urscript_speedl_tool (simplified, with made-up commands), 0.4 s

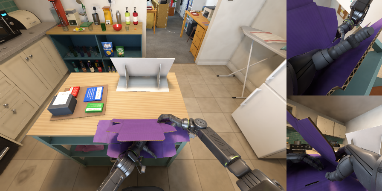R 103 590 319, -83 55 -14, -49 -58 65, 41, tips 12 11 104, 18 64 105, 4 64 105, -10 68 102, -23 70 92. L 21 655 267, 31 79 53, -40 61 -68, 76, tips 103 -4 28, 18 -91 103, 4 -94 104, -11 -91 102, -25 -88 85. Base. Head 0 47. Camera 1493, 0 73 68, 100 0 0

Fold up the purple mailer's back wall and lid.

right: speedl(in_tool([-0.002, 0.047, -0.023, -0.08, 0.44, 0.54]), a=5)
right: rq_move(129)
right: set_thumb([0.000, 0.000, 0.000])
right: set_index([0.000, 0.004, 0.002])
right: set_middle([-0.001, 0.011, 0.000])
right: set_ring([0.000, 0.000, 0.000])
right: set_little([0.000, 0.000, 0.000])
left: speedl(in_tool([0.000, 0.000, 0.000, 0.00, 0.00, 0.00]), a=5)
left: rq_move(21)
left: set_thumb([0.000, 0.000, 0.000])
left: set_index([0.000, 0.000, 0.000])
left: set_middle([0.000, 0.000, 0.000])
left: set_ring([0.000, 0.003, 0.002])
left: set_little([0.000, 0.000, 0.000])
set_base([0.000, 0.000, 0.000])
set_head([0.00, 0.00])
